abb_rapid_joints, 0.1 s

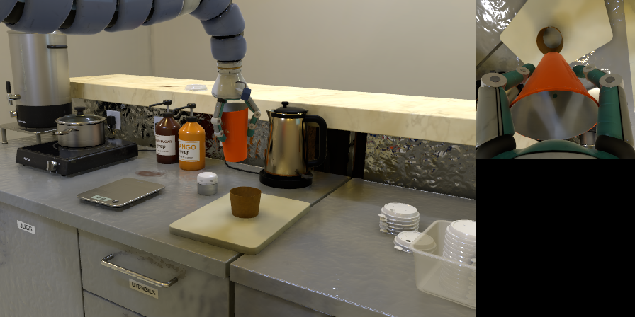R joints -7 26 7 6 5 -32 -123, 979 -220 237, 13 3 -99, -46 89 -3, 65, tips 0 -44 146, 33 19 146, -34 19 146. Torso joints 698. Camera 28 -849 463, 82 52 -25, 54 -84 1
MoveAbsJ [-7.4,26.4,6.9,5.9,4.9,-32.0,-122.6], vmax, fine, tool0;
g_MoveTo 64.9;
Set_thumb [0.0,-44.2,146.4];
Set_index [33.0,19.3,145.9];
Set_middle [-33.8,19.3,146.1];
Set_torso [698.3];

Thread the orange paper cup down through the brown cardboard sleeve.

MoveAbsJ [-1.8,28.8,4.2,2.3,2.5,-29.7,-122.8], vmax, fine, tool0;
g_MoveTo 50.2;
Set_thumb [0.0,-41.3,145.5];
Set_index [29.7,17.1,145.2];
Set_middle [-30.0,17.5,145.6];
